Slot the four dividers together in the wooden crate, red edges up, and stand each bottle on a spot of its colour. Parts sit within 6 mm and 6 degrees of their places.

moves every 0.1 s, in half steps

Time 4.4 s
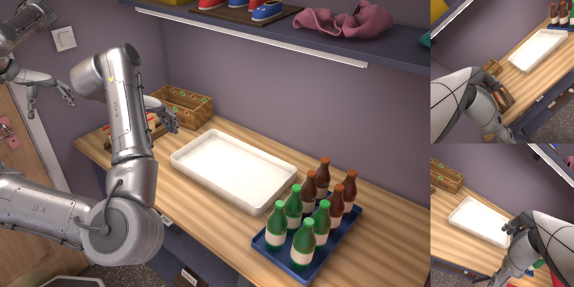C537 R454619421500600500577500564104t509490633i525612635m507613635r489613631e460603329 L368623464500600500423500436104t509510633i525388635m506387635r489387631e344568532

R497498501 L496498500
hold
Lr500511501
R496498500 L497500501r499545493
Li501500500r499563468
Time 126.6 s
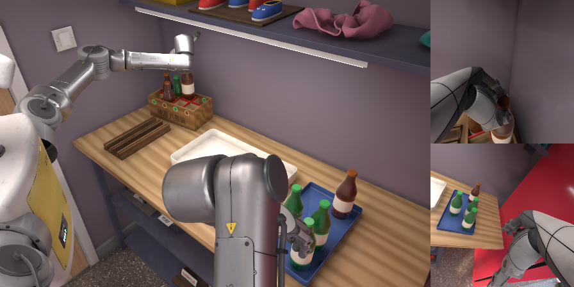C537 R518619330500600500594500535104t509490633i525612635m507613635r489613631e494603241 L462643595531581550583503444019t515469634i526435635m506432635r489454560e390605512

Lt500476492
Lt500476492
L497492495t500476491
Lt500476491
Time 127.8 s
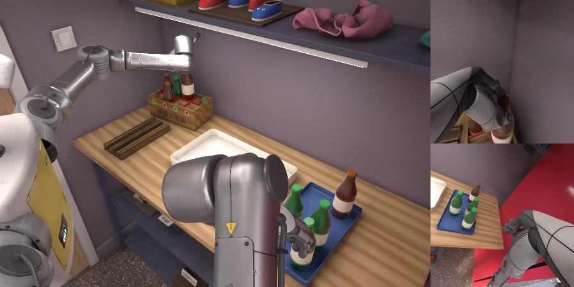C537 R518619330500600500594500535104t509490633i525612635m507613635r489613631e494603241 L462644595531581550583503444019t515469634i526435635m506432635r489454560e390605512

L501540494t499476492
L501564494t499476492
L501574494t499476492e512536497
L498564494t499475492e513528498
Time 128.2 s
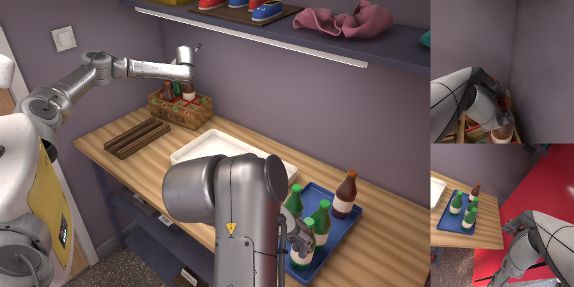C537 R518619331500600500594500535104t509490633i525612635m507613635r489613631e494603241 L463657595531581550583503444019t515469634i526435635m506432635r489454560e391611512

L498544494t499475492
L498526494t499475492
L498522494t499480494i499507498m500511495
L498514494t499492498i500503499m500505498
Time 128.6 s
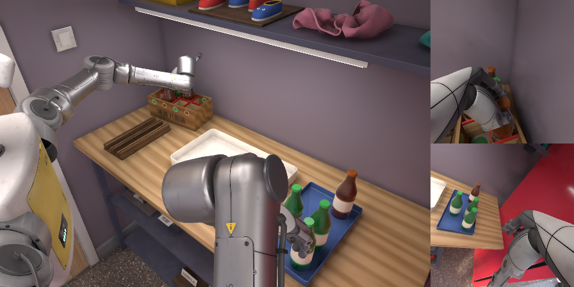C537 R518619330500600500594500535104t509490633i525612635m507613635r489613631e493603241 L463665594531581550583503444019t515469634i526435635m506432635r489454560e392614512

L498508497t500501500i500499500m500499500
hold
L499510498t500501500i499499500m500499500
Li500499500
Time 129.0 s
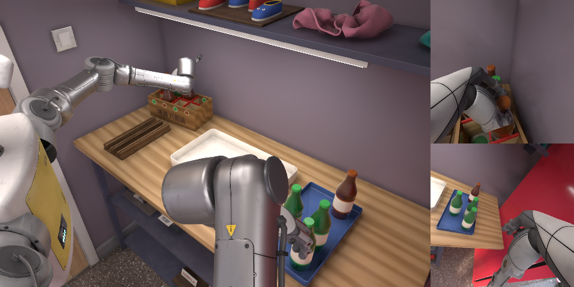C537 R518619330500600500594500535104t509490633i525612635m507613635r489613631e494603241 L463666594531581550583503444023t515471634i526433635m506430635r489454560e392615511

Lt500502500i500497500m500498500
Lt499506500i500492500m500493500r500501503
Lt499509500i500490500m500489500r500501506
Lt499505500i500492500m501493500r500501506
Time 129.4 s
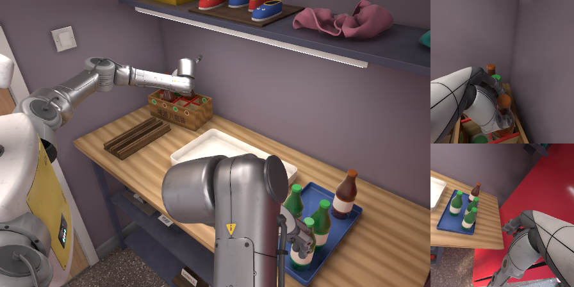C537 R518619330500600500594500535104t509490633i525612635m507613635r489613631e494603241 L463667594531581550583503444032t514475634i526428635m506426635r489454562e392615511

Lt500501500m501498500r500501506
Lr500501505
L499496498r500501504
hold
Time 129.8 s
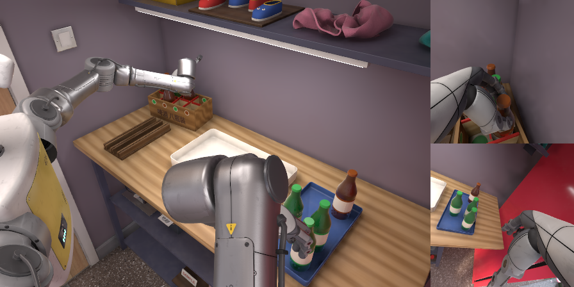C537 R518619330500600500594500535104t509490633i525612635m507613635r489613631e494603241 L463667594531581550583503444040t514478634i526422635m507421635r489456570e392615511

L499498498
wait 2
L498472497
L500448493502502499500
L512436468502508499500
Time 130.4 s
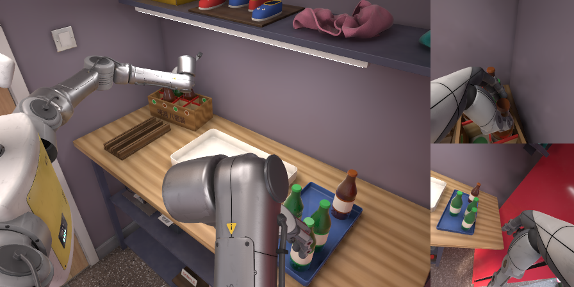C537 R518619330500600500594500535104t509490633i525612635m507613635r489613631e494603241 L463663594531581550583503444039t514477634i526422635m507421635r489456571e391613512

L526444439500514500500e482468502
L537462416500520500500e482474502
L547480402500524500500e489484502
L551490397500526500500e492496498
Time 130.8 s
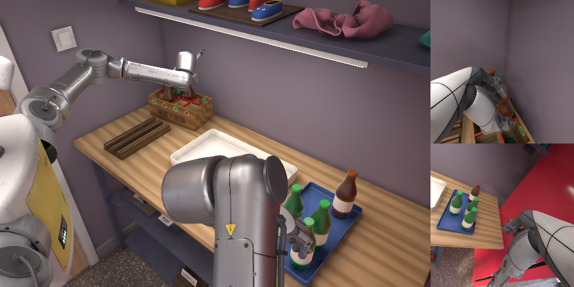C537 R518619330500600500594500535104t509490633i525612635m507613635r489613631e494603241 L469655582537580547576503435040t514477634i526422635m507421635r489456571e387608512

L550490396499526498500e498494501
L548492397497526499500
L550492396499526498500
L551494394499526498500
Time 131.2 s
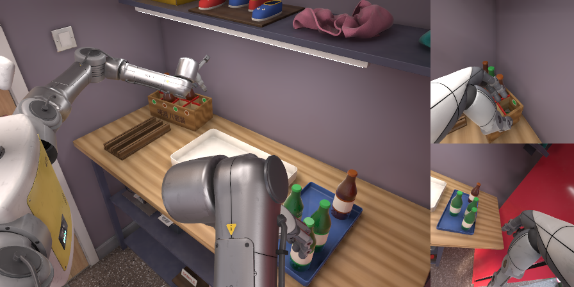C537 R518619330500600500594500535104t509490633i525612635m507613635r489613631e494603241 L480653561545580540563503423040t514477634i526422635m507421635r489456571e386607512

L550496396500528500500
L550496396500528500500e530508498
L550496396497526499500e529508497
L551496397497526499500e538512496
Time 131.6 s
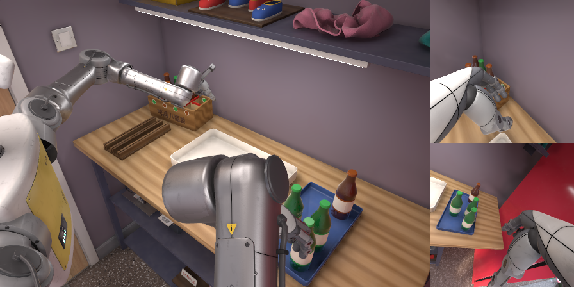C537 R518619330500600500594500535104t509490633i525612635m507613635r489613631e494603241 L491652539552580531548503412040t514477634i526422635m507421635r489456571e391609512

L550498396500526500500e540516494
L549498398500526500500
L549498398499526498500
L549498398499526498500
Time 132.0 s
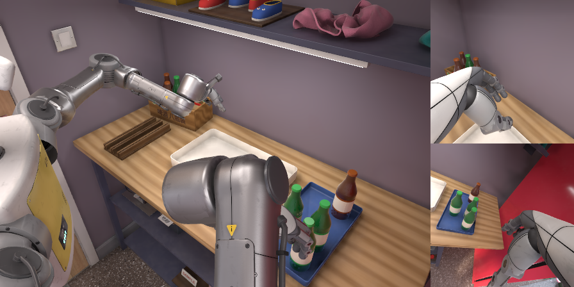C537 R518619330500600500594500535104t509490633i525612635m507613635r489613631e494603242 L503652515557580519529503404040t514477634i526422635m507421635r489456571e399612511

L549498398499526498500e551522487
L549498398500526500500e555518484
L549498398500526500500e560516481
L549500398499526498500e560520478
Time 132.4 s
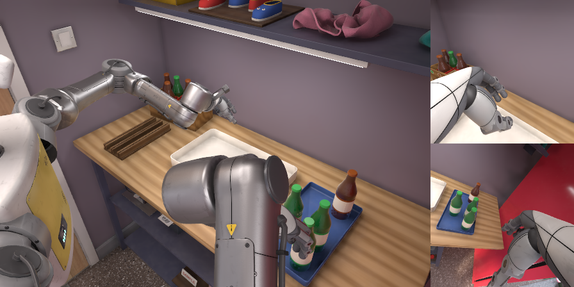C537 R518619330500600500594500535104t509490633i525612635m507613635r489613631e494603241 L514652494560580509511503401040t514477634i526422635m507421635r489456571e410616507

L550500400499526498500e559518476
L550498400499526498500e560518474
L547500400500526500500e562518470
L547500400500526500500e562516467
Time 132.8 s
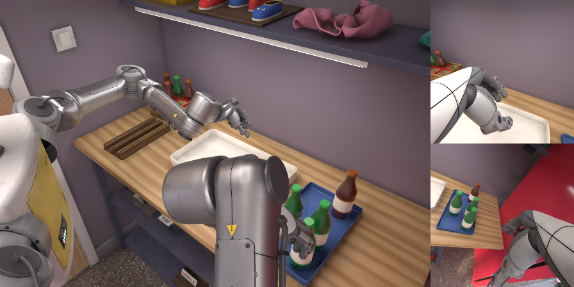C537 R518619330500600500594500535104t509490633i525612635m507613635r489613631e494603241 L525653472560580498493503400040t514477634i526422635m507421635r489456571e423620502

L549500398499526498500e563512464
L550502400499526498500e560508464
L549504401499526498500
L550502400499528498500
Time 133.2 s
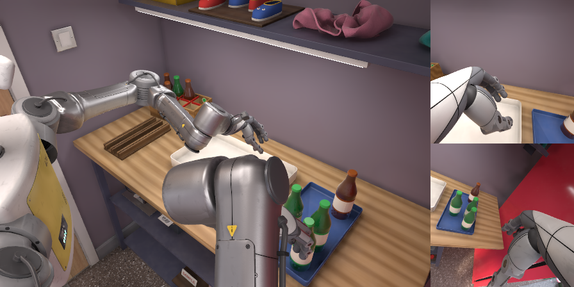C537 R518619330500600500594500535104t509490633i525612635m507613635r489613631e494603241 L534653454559580488477503403040t514477634i526422635m507421635r489456571e436622494

L549504401499526498500e558510453
L550502400499526498500e558504450
L550502400501526497500e558506446
L547504402499526498500e551506448
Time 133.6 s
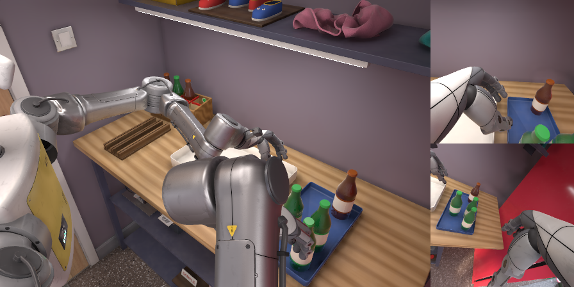C537 R518619330500600500594500535104t509490633i525612635m507613635r489613631e494603241 L546654430556579476457503410040t514477634i526422635m507421635r489456571e448623484

L544504409499524498500e547504448
L535502427499520498500e538502457
L524502450499514498500
L510500476
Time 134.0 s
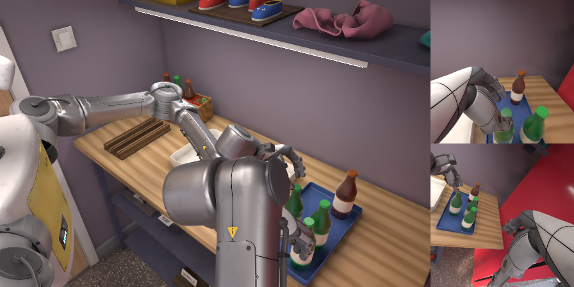C537 R519619330500600500594500535104t509490633i525612635m507613635r489613631e494603241 L554655414552579469445503416039t514477634i526422635m507421635r489456571e456624475

hold
L497498502500500500500
hold
hold
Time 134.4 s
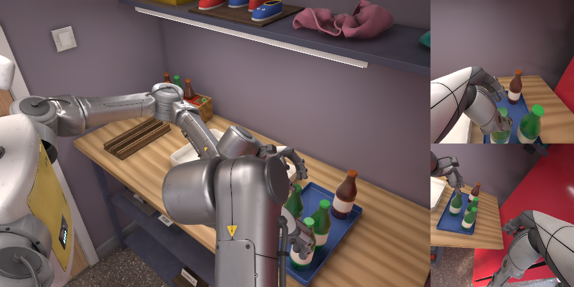C537 R518619330500600500594500535104t509490633i525612635m507613635r489613631e494603241 L555656412552579468444503417039t514477634i526422635m507421635r489456571e456624474

hold
hold
L496498505
hold
hold
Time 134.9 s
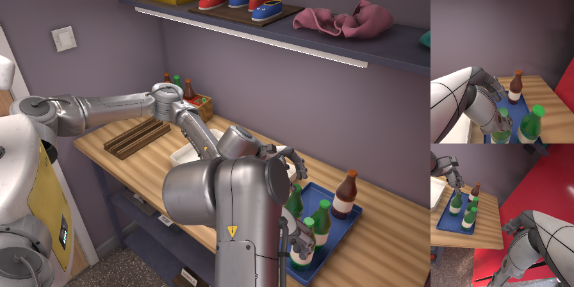C537 R518619330500600500594500535104t509490633i525612635m507613635r489613631e494603241 L555656413552579467444503417039t514477634i526422635m507421635r489456571e456624475

L497498502
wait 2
L497520502
L498542501t500498500i500501500m500501500
L498552501499500498500t501495500i500505500m500504500
